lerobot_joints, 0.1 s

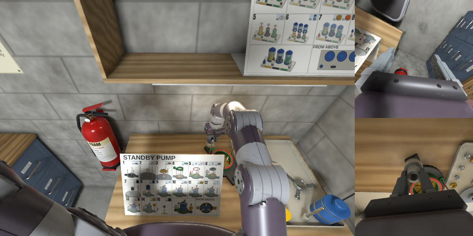R joints 0 51 18 60 0 50 168, 580 -186 103, 1 0 -100, 21 -98 0, 30. L joints 69 -10 22 136 0 32 -52, 137 387 215, 0 -1 -100, -30 95 -1, 94. Torso joints 804. Base. Camera 25 2 805, 72 1 -69, 1 -100 0
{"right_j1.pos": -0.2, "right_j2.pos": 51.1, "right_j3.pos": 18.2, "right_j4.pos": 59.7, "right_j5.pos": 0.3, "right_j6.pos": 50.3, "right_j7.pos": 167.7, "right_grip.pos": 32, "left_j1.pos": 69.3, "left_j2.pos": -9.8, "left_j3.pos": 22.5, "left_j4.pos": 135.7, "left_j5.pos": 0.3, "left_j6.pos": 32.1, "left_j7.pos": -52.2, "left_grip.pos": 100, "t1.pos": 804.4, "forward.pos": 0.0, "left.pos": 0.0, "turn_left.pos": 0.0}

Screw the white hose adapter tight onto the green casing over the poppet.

{"right_j1.pos": 0.0, "right_j2.pos": 51.1, "right_j3.pos": 18.3, "right_j4.pos": 59.8, "right_j5.pos": 0.6, "right_j6.pos": 50.2, "right_j7.pos": 161.4, "right_grip.pos": 2, "left_j1.pos": 69.4, "left_j2.pos": -9.9, "left_j3.pos": 22.4, "left_j4.pos": 135.7, "left_j5.pos": 0.3, "left_j6.pos": 32.1, "left_j7.pos": -52.3, "left_grip.pos": 100, "t1.pos": 804.3, "forward.pos": 0.1, "left.pos": -0.1, "turn_left.pos": 0.0}
